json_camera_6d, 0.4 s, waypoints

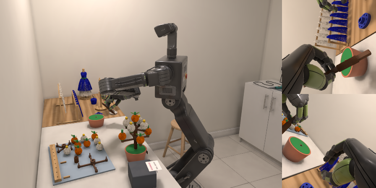R -281 35 1869, -42 88 -20, -40 -38 -83, 20, tips 15 29 124, 24 64 126, 7 65 125, -10 40 66, -22 39 60. L -224 95 1675, -58 80 -11, 73 47 -50, 5, tips 16 -39 123, 24 -58 124, 6 -59 124, -10 -42 56, -22 -42 51. Base. Camera 721, -1 -96 -29
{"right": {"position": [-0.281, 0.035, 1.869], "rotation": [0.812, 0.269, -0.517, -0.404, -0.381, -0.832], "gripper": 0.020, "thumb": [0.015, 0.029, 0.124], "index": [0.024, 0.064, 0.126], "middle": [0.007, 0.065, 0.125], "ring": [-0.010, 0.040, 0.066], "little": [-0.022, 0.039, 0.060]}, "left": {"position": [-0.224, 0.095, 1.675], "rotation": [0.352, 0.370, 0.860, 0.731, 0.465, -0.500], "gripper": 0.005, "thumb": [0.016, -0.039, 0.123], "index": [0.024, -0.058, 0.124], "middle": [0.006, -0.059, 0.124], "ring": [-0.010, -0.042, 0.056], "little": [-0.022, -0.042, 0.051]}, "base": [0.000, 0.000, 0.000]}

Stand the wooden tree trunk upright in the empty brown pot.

{"right": {"position": [-0.285, 0.035, 1.869], "rotation": [0.809, 0.269, -0.522, -0.408, -0.383, -0.829], "gripper": 0.020, "thumb": [0.015, 0.029, 0.124], "index": [0.024, 0.063, 0.125], "middle": [0.007, 0.065, 0.125], "ring": [-0.010, 0.040, 0.065], "little": [-0.021, 0.039, 0.060]}, "left": {"position": [-0.247, 0.069, 1.670], "rotation": [0.362, 0.559, 0.746, 0.557, 0.513, -0.653], "gripper": 0.000, "thumb": [0.018, -0.053, 0.117], "index": [0.022, -0.050, 0.121], "middle": [0.006, -0.052, 0.121], "ring": [-0.011, -0.042, 0.056], "little": [-0.021, -0.041, 0.052]}, "base": [0.000, 0.000, 0.000]}
